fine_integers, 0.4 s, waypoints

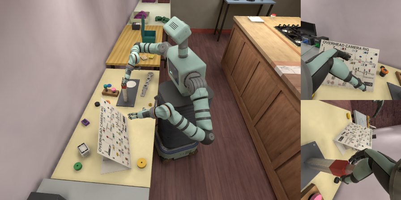R 458 -143 968, 49 -19 -85, 34 94 -1, 48, tips 13 9 105, 18 69 106, 3 70 105. L 442 250 1037, 24 -78 -57, -96 -29 -1, 81, tips 13 10 103, 18 -89 104, 3 -89 105. Base. Camera 540 883 1762, -20 -68 -70, -96 29 -1
45816,-14333,96845,4513,25533,-1380,4809,1270,880,10479,1753,6924,10562,316,6975,10547,44187,25040,103709,19132,-14327,10096,8060,1267,1026,10333,1784,-8897,10429,341,-8946,10526,0,0,0

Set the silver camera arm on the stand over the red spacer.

45811,-14360,104712,4507,25537,-1383,6019,1270,280,10479,1753,7524,10562,315,7575,10547,44174,25059,103709,19134,-14334,10097,8060,1267,1025,10334,1784,-8896,10429,341,-8945,10527,-1,2,0
